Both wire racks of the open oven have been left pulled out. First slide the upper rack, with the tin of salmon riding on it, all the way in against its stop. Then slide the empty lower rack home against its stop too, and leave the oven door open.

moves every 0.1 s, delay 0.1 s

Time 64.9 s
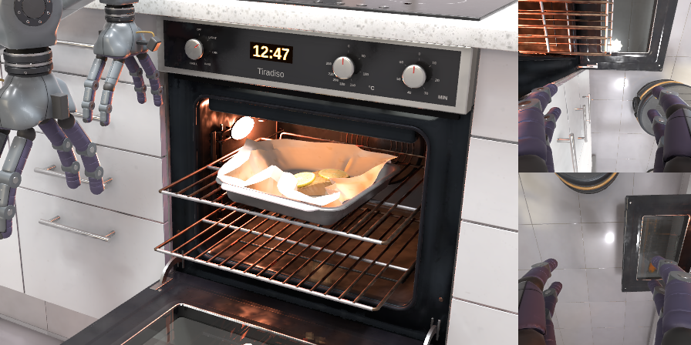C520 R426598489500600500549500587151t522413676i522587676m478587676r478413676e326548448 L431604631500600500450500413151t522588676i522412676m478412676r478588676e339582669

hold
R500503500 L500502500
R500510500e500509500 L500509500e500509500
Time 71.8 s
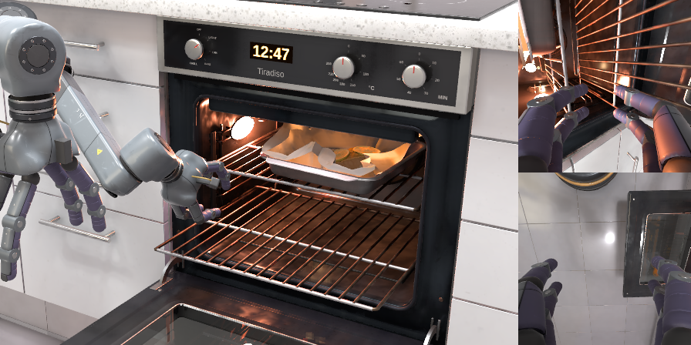C520 R426613489500600500549500587151t522413676i522587676m478587676r478413676e326563448 L474655629539561569470579447042t522526676i522465678m478465678r478526676e371570647

L476506451i500507498m500507498
L476509453
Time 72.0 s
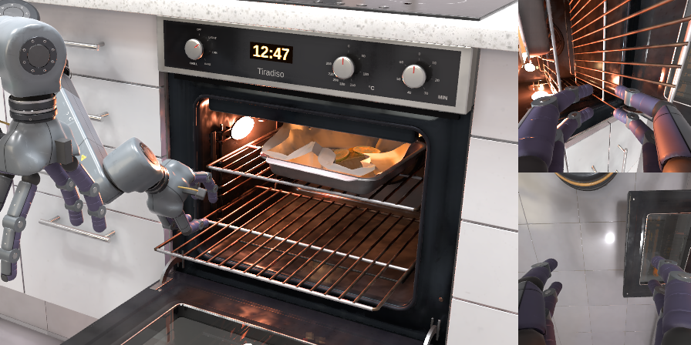C520 R426614489500600500550500587151t522413676i522587676m478587676r478413676e326563449 L469656621540561569470579447035t522526676i522471677m478471677r478526676e373568643

L476515456
L478526460e520494469
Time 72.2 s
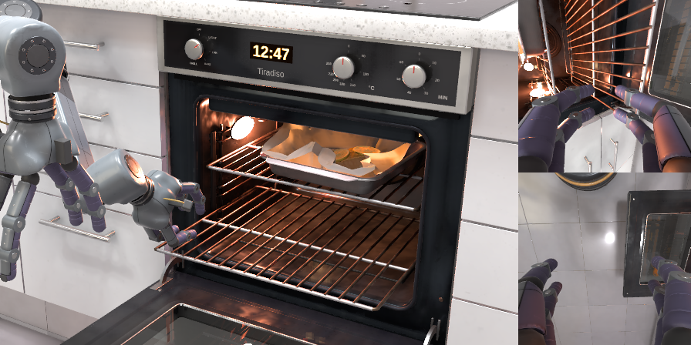C520 R426613489500600500550500587151t522413676i522587676m478587676r478413676e326563448 L462659608539561569470579447033t522526676i522474676m478474676r478526676e377565638

R500500500 L482535465e522494462
L487541475e520502465
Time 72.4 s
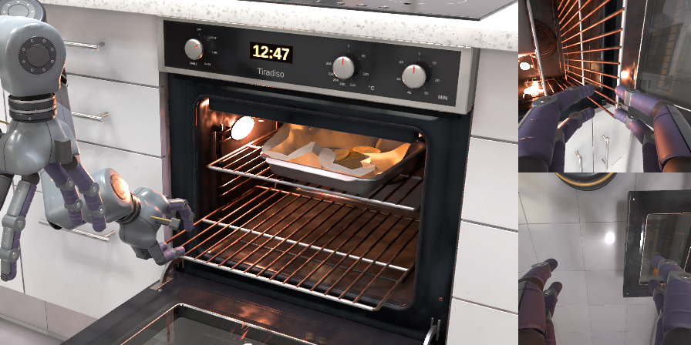C520 R426613489500600500550500587151t522413676i522587676m478587676r478413676e326563449 L458663602539561569470579447033t522526676i522474676m478474676r478526676e381564631

L492543485e516511473
L499536498e511508480
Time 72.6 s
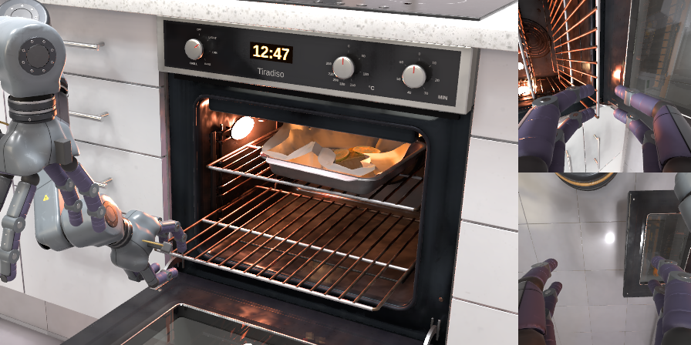C520 R426614489500600500550500587151t522413676i522587676m478587676r478413676e326563448 L454675595539561569470580447033t522526676i522474676m478474676r478526676e386564622

L505524510e505500488
L508511516e500497498
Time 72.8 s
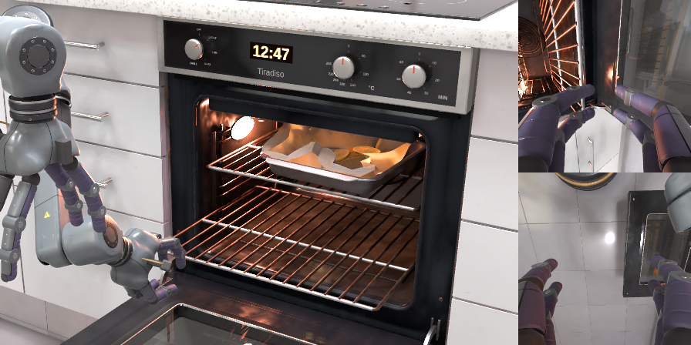C520 R426614489500600500549500587151t522413676i522587676m478587676r478413676e326563448 L454681595539561569470580447033t522526676i522474676m478474676r478526676e388567617

L510503519
L513500524
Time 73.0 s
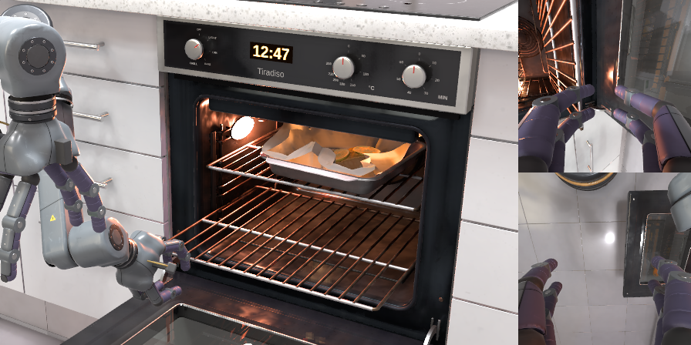C520 R426614489500600500549500587151t522413676i522587676m478587676r478413676e326563448 L457684599539561569470579447033t522526676i522474676m478474676r478526676e389566616

L515500530
L518500537
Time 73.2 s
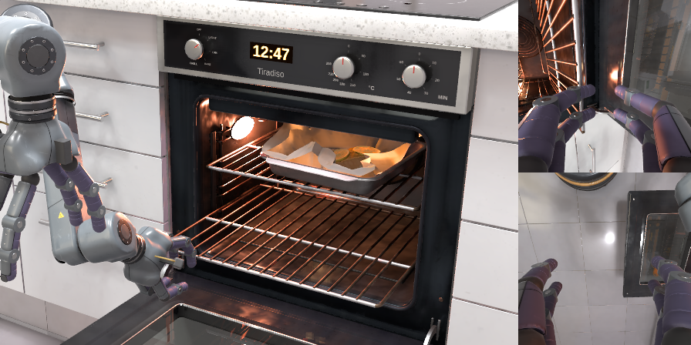C520 R426614489500600500549500587151t522413676i522587676m478587676r478413676e326563448 L460684605539561569470579447031t522526676i522475675m478475676r478526676e388566618

L521499541
L522499543
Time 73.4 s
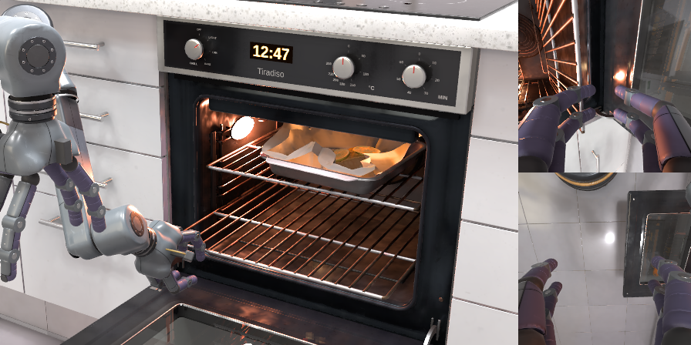C520 R426614489500600500549500587151t522413676i522587676m478587676r478413676e326563448 L465684613539561569470579447031t522526676i522475675m478476676r478526676e386567622

L523500543i500498501m500498501
L523500543
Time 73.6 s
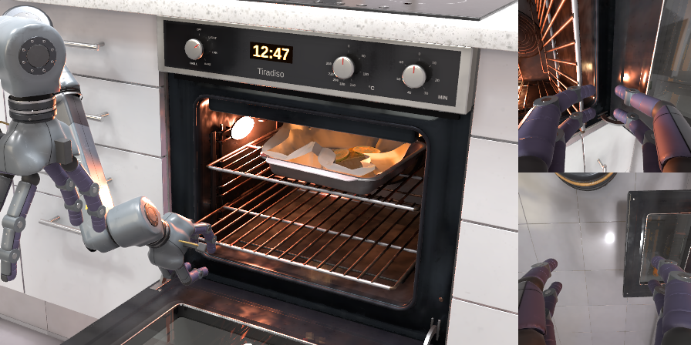C520 R426613489500600500549500587151t522413676i522587676m478587676r478413676e326563448 L470684622539561569470579447031t522526676i522475675m478476676r478526676e385568626

L522499543e495504510
L519499538e496502507
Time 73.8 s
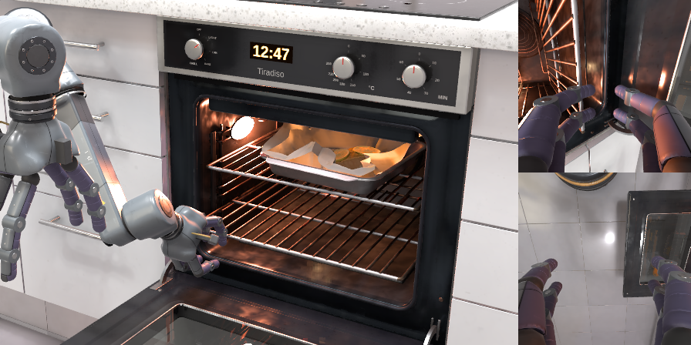C520 R426614489500600500549500587151t522413676i522587676m478587676r478413676e326563448 L476684632539561569470579447032t522526676i522475676m478475676r478526676e384569629

L516499531
L511500522m500498500
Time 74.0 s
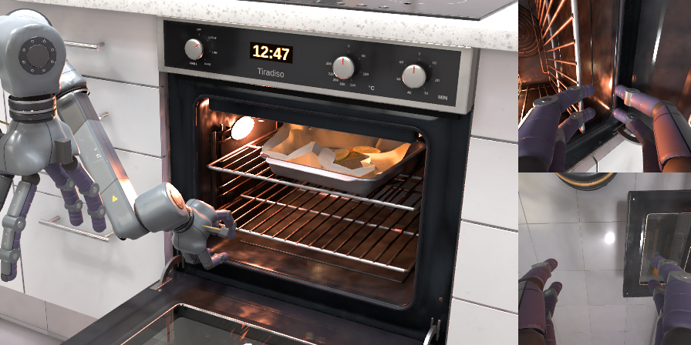C520 R426614489500600500549500587151t522413676i522587676m478587676r478413676e326563448 L479684638539562569470579447032t522526676i522475676m478475676r478526676e383570630

L507500514i500498501
L504500509i500499500m500499500
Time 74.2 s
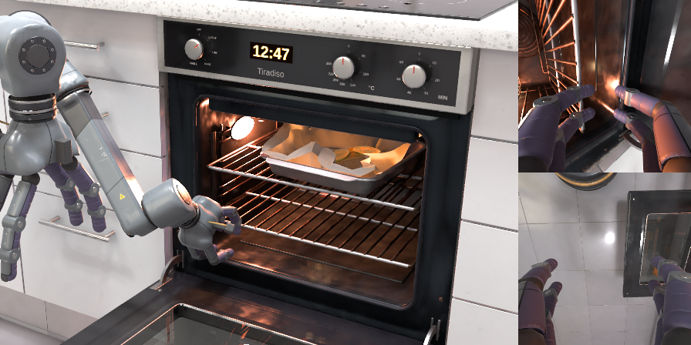C520 R426614489500600500549500587151t522413676i522587676m478587676r478413676e326563448 L482684644539562569470579446032t522526676i522474676m478474676r478526676e383571631

L503499508
L503500507i500496501
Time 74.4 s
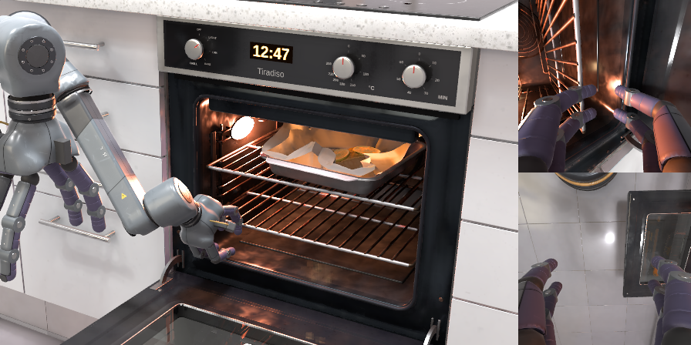C520 R425613489500600500550500587151t522413676i522587676m478587676r478413676e326563448 L483684645539561569470579447028t522526676i522478675m478478675r478526676e383571631

Li500493502m500494502
L502502504i500491503m500492503
R500500500 Li500490503m500490503
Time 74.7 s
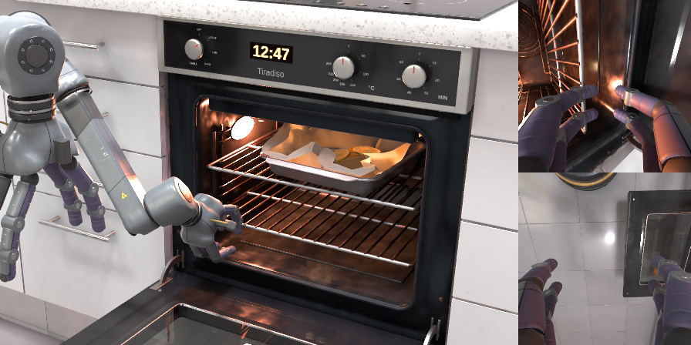C520 R425613489500600500550500587151t522413676i522587676m478587676r478413676e326563448 L483684645539561569470579447026t522526676i522480674m478480674r478526676e383571631

R500500500 Li500489503m500489503
L499501499i500488504m500489504
L495500492t500503500i500485504m500485504r500502500
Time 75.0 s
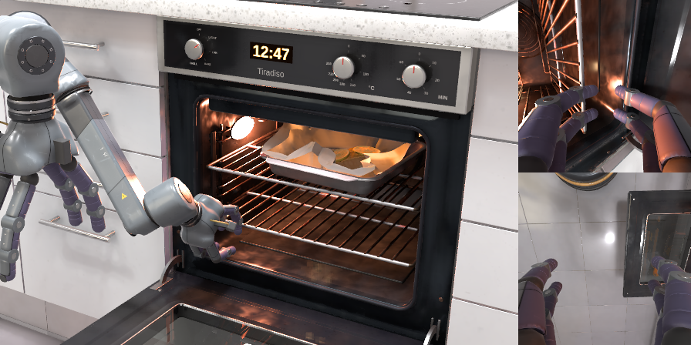C520 R425613489500600500549500587151t522413676i522587676m478587676r478413676e326563448 L483684645539561569470579447027t522526676i522479674m478479674r478526676e383571631

L488496478t500511500i500476502m500477502r500511500
L482491465t500519500i500470498m500470499r500519500
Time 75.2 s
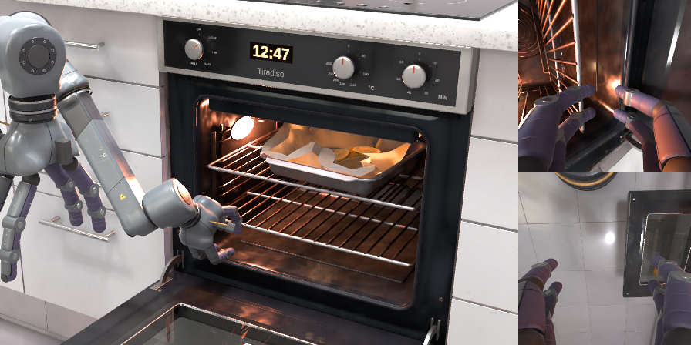C520 R426614489500600500549500587151t522413676i522587676m478587676r478413676e326563448 L482684644539561569470579447035t522526676i522472677m478472677r478526676e383571631

L479486457t500524500m500478498r500525500
R500500500 L478483456t500525500i500482498m500481498r500527500
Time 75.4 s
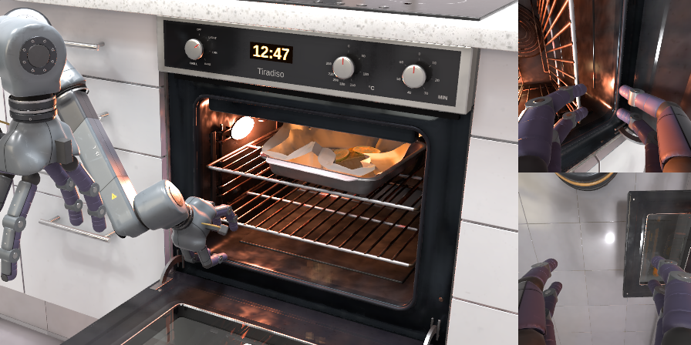C520 R426613489500600500549500587151t522413676i522587676m478587676r478413676e326563448 L479683639539561569470579447053t522533676i522460678m478461678r478532676e382569632

L478481458t500525499i500483499m500482499r500527499e500485494
L480480462t500526499i500479500m500478499r500527499
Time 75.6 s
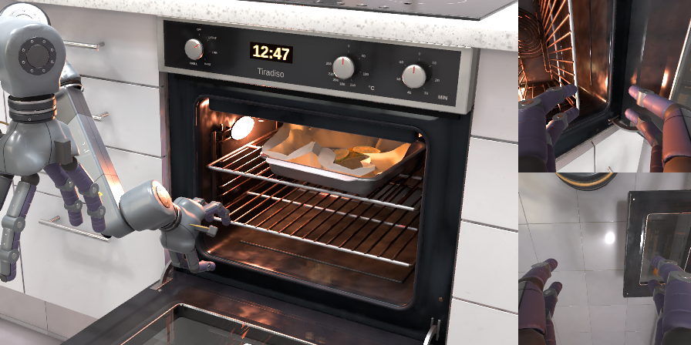C520 R426614489500600500550500587151t522413676i522587676m478587676r478413676e326563448 L473679627539561568470579447091t522553676i522443676m478443676r478552677e382567631

L485484471t500527500i500480501m500476500r500526500
L490490481t500518500i500483500m500482500r500518500
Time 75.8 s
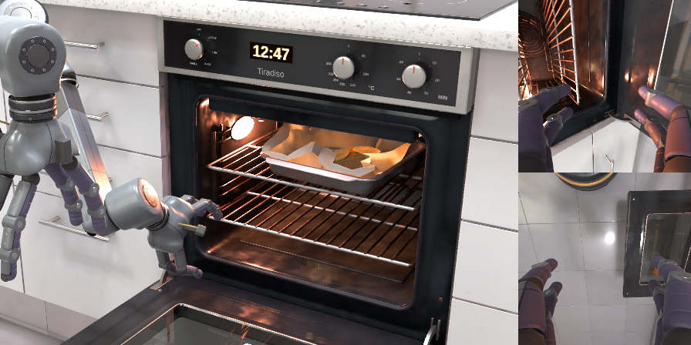C520 R426613489500600500550500587151t522413676i522587676m478587676r478413676e326563448 L468674619540561568470579447120t522569676i522431676m478430676r478569676e382563630

L495496491i500489500r500510500
Lt500502500
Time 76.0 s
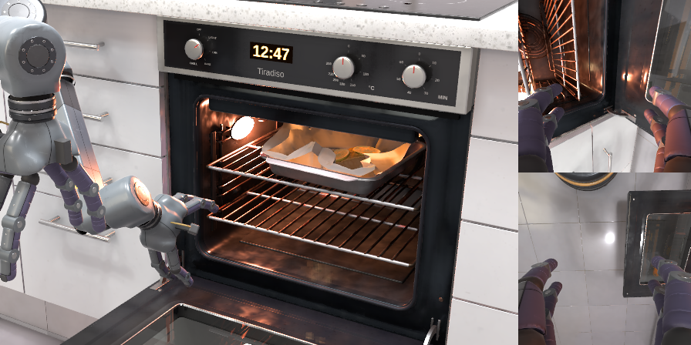C520 R426614489500600500550500587151t522413676i522587676m478587676r478413676e326563448 L465672614539561568470579447149t522586676i522418676m478415676r478585676e382562629

Lr500501500
hold
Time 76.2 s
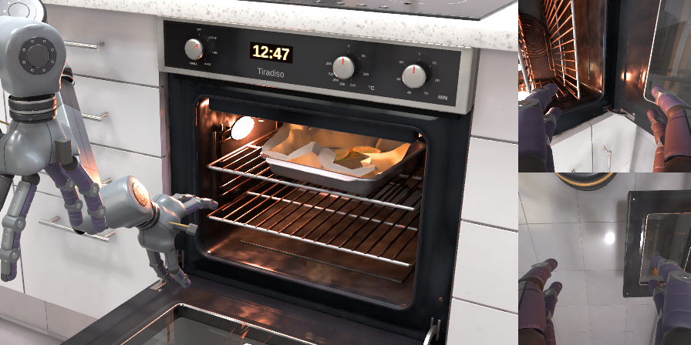C520 R426614489500600500549500587151t522413676i522587676m478587676r478413676e326563449 L465672614539561569470579447151t522588676i522412676m478412676r478588676e382562629

hold
hold
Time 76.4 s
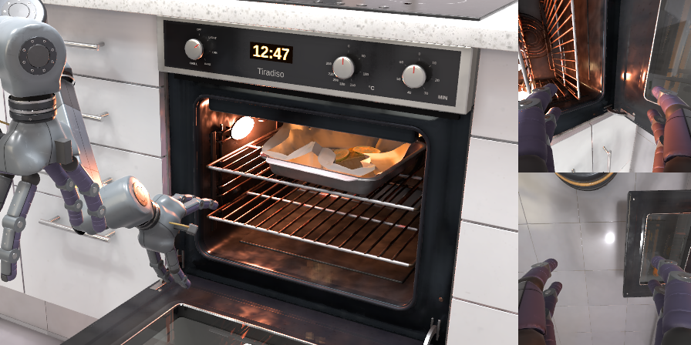C520 R426614489500600500549500587151t522413676i522587676m478587676r478413676e326563449 L465672614539561569470579447151t522588676i522412676m478412676r478588676e382562629

hold
hold
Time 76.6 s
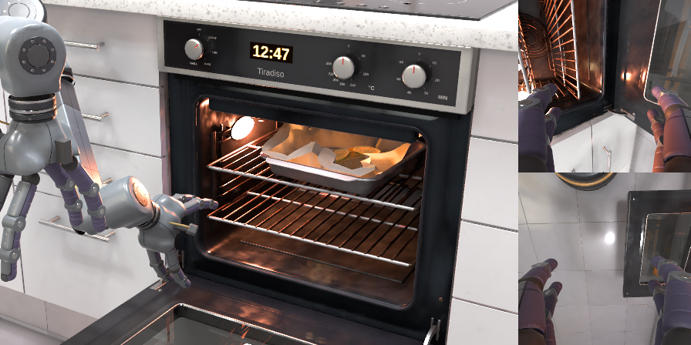C520 R426614489500600500549500587151t522413676i522587676m478587676r478413676e326563448 L465672614539561569470579447151t522588676i522412676m478412676r478588676e382562629

hold
hold
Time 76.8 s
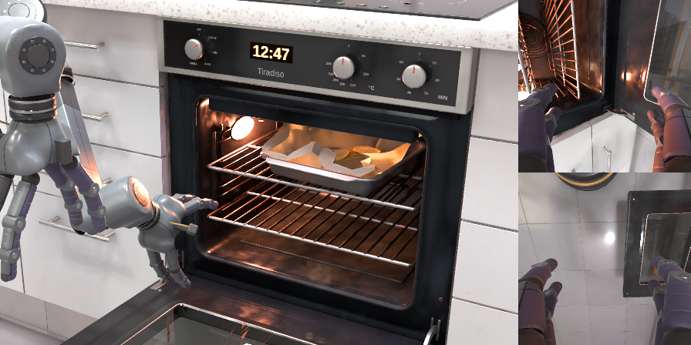C520 R426614489500600500549500587151t522413676i522587676m478587676r478413676e326563448 L465672614539561569470579447151t522588676i522412676m478412676r478588676e382562629

hold
hold
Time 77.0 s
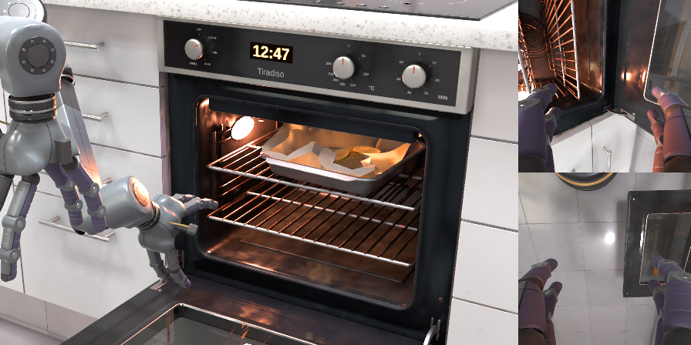C520 R426614489500600500549500587151t522413676i522587676m478587676r478413676e326563448 L465672614539561569470579447151t522588676i522412676m478412676r478588676e382562629

done
